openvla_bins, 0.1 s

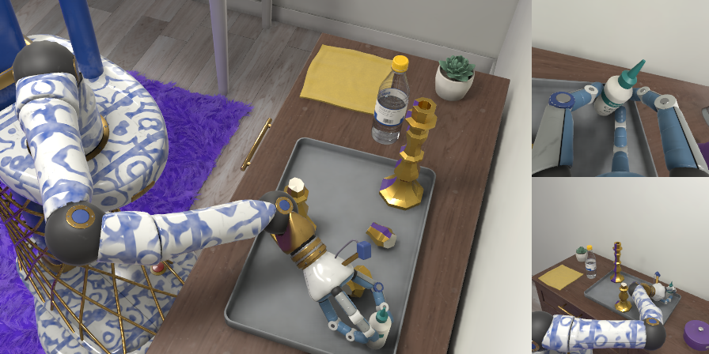R 174 255 1058, 62 78 -8, -73 54 -43, 34, tips 0 -36 149, 17 10 147, -17 10 146. Base. Camera 1835, 0 -63 -77

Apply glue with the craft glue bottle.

126 121 123 124 122 129 35 128 128 128 128 128 128 128 128 128 128 128 128
